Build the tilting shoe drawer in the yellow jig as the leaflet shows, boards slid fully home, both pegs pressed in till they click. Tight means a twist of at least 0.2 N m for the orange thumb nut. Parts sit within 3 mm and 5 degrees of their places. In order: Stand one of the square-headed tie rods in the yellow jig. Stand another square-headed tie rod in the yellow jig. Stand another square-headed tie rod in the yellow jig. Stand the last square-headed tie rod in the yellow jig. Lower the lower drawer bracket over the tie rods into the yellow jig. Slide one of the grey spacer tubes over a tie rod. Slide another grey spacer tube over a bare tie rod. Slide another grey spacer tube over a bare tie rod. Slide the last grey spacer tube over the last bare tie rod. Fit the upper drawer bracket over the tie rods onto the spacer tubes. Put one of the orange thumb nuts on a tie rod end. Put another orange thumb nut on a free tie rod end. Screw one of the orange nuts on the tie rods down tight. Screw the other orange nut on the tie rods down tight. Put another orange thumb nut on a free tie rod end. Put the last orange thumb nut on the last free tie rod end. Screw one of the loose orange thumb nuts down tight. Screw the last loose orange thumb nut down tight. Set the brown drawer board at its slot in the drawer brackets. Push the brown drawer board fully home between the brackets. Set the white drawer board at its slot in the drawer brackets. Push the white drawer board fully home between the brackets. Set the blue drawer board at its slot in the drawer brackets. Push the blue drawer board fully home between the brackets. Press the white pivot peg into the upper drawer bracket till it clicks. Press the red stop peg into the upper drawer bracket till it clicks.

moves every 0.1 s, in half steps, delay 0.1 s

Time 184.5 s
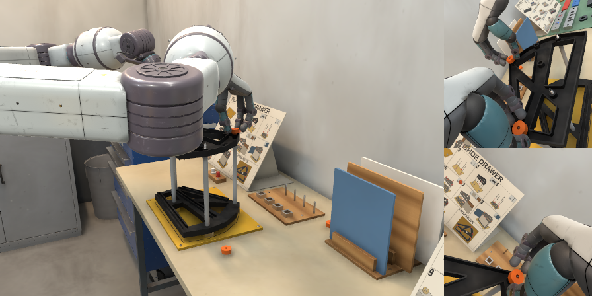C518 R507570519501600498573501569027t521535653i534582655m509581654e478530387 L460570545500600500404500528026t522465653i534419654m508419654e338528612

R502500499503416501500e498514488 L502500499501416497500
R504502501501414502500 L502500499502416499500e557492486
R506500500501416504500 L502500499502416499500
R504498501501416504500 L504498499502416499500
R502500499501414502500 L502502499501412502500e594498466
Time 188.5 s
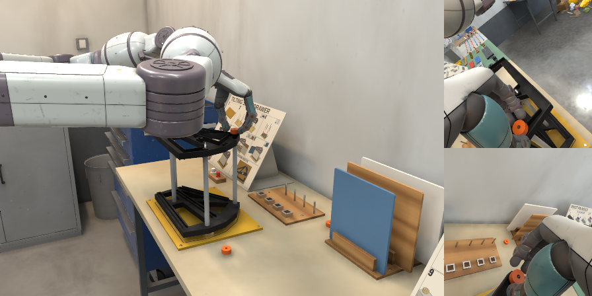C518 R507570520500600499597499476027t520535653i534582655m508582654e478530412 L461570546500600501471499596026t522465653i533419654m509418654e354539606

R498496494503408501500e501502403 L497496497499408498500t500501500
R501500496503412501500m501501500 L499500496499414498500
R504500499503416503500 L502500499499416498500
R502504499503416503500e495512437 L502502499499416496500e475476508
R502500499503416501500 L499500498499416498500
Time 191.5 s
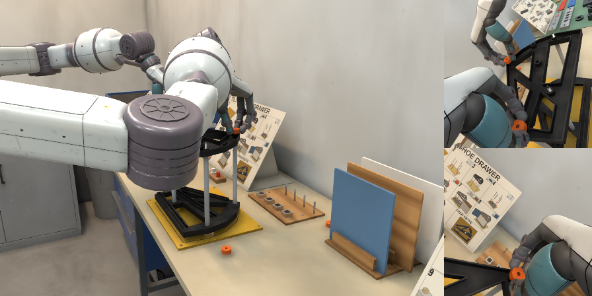C518 R507571519499600500584501555014t520542652i534576654m509577654e477543392 L460571545501600501410500544013t523458653i534424654m509425654e337528612

R499498503497586499500t506522492i498488496m500491496e501494584 L502498499498586501500t498486496i499506498e553548483
R499498503497596499500 L502500499499596503500t498484495i499507498e581576470
R499498504497602499500t504517495i498491497m499493497e496478606 L501502502499602503500t499487496i499506498m500507497
R501498504497582499500t501506498i499497499m500498499e498450580 L503500501499582503500t500496499i499502500m500502499e580536467
R503496501495550497500t501500500i500501500m500501500e503426543 L502498499501550502500t501500500i500499500m500499500
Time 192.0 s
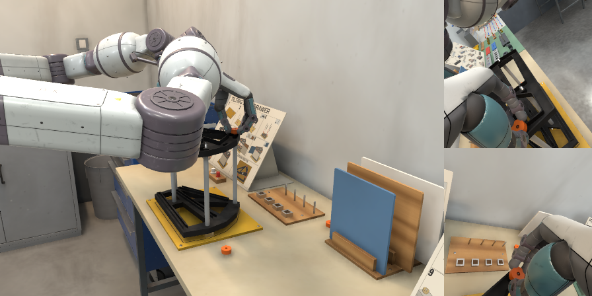C518 R507571519499600501598501480014t520542652i534576654m509577653e476542412 L460571546501600501467500594014t523459653i534424654m509425654e352540607

R499494498497512499500t501499500e506432506 L499498496501512502500t500501500i500499500
R497492497497482499500i500501500m500501500 L497494497501482502500i500499500m500499500
R499492496500444500500t501499500i500501500e509476441 L496494499501444502500t499501500i500499500m500499500
R499496498500416500500t500498500i500503500m500503500e510488411 L498496501500416500500t500502500i500497500m500497500e425476530
R501498496501404502500t500497500i500504500m500504500 L497498499499404498500t500503500i500496500m500496500
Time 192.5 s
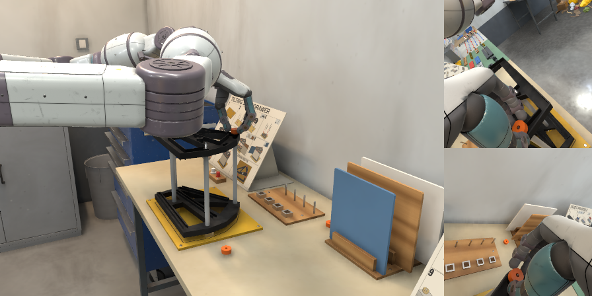C518 R507570520500600499597499476019t521539653i534578655m509579654e478530412 L461570546500600501471499596019t523461653i534422654m509422655e354541606

R499498496501406502500e502502405 L497496497499406498500
R501498497503410501500t500498500m500501500 L499498496499410498500t500502500
R501500497503412501500m500499500 L502498499499414498500t499502500i500501500e462472512
R501502497503414501500t500498500 L501502497499416498500i500501500e479470507
R501500497503416501500i499500500 L501498497501416497500
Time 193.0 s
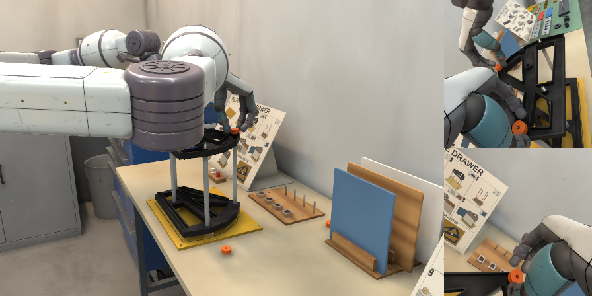C518 R507570519501600498585500552026t521536653i534582655m509582654e479530391 L460570545500600500412499547026t522465653i534418654m509418655e339534611

R502498499503416503500t501499500 L499500498501416497500i500499500
R504500499503416503500m500501501 L499500498501416497500
R504500499503416503500e499514496 L501500497502416499500e551496488
R504500499501416502500 L503500497502416499500
R504500499501416502500 L504500499502416499500
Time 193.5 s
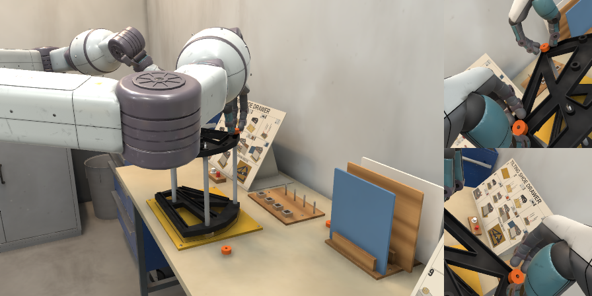C518 R507570518501600499529501596027t521534653i533582655m509582655e478533384 L460570545501600500403501477027t522466653i534418654m509418655e343532610

R503502501501414502500 L502500499503414501500e587500471
R501502502501410502500e501536575 L502502499503410501500
R501500502501408502500i500499500m500498500e496552600 L502500499503408501500t500499500i500501500m500502500
R501506502499426503500t500504501i500495500m500495500 L501506497503426501500t499496500i500504500m500505500e581494464
R501508502499452503500t500507501m500494500 L502504499503452501500i500508500e552476478
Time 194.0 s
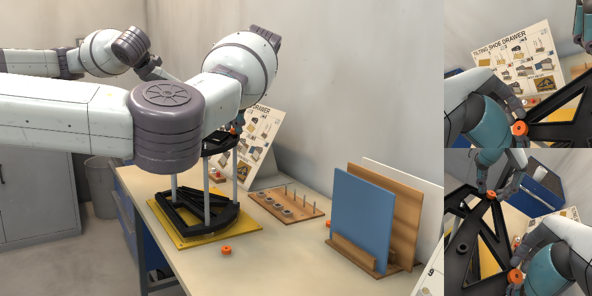C518 R508570518501600500456501590027t521534653i533582655m509582655e477540398 L460570545502600499444500417027t522466653i534418654m509419655e363532603

R500502500498476501500t500504500i500495500m500494500 L500502500503476501500t500496500i500505500m500505500
Rt500501500i500499500m500494500 Lt500501500i500505500m500505500
Rt501512496i499495498m500495497 Lt501495499i499502499m500502499
Rt502525492i498489496m499491495 L500500500501500502500t502482494i498507497m500507496
Rt503529490i498488496m499490495 Lt504470490i498512496m499511494
